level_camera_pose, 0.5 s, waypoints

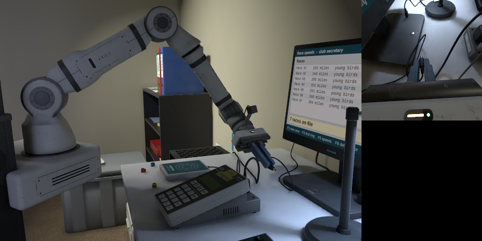R 254 290 862, 38 58 -72, -88 -1 -48, 10. Camera 351, 0 18 98, 100 2 0
R563573465538558428412499452010

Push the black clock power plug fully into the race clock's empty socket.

R555552447514594469413497451000
